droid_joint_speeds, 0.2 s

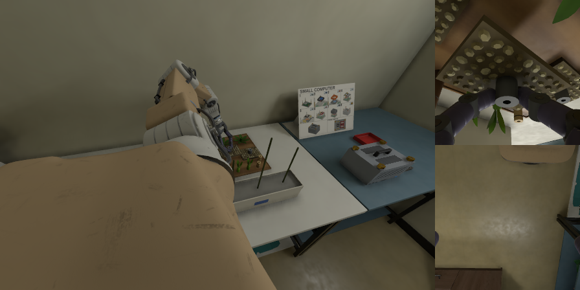R joints 126 22 -103 104 -84 32 80, 367 -182 307, 0 0 -100, 0 100 0, 126, tips 0 -74 146, 0 74 147. L joints 23 96 -71 63 -26 51 -52, 235 660 78, 37 -34 -87, 68 73 0, 15, tips 0 16 145, 0 -16 146. Torso joints 517. Base. Head 77 40. Camera 38 86 615, 17 74 -65, 97 -23 0

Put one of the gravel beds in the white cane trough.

[0.00, 0.00, 0.00, 0.00, 0.00, 0.00, 0.00, 0.00, 0.000, 0.000, 0.000, 0.000, 0.000, 0.000, 0.05, 0.24, 0.04, 0.26, -0.07, -0.02, 0.06, 1.00, 0.000, 0.000, 0.000, 0.000, 0.000, 0.000, 0.000, 0.000, 0.000, 0.00, 0.00, 0.00]
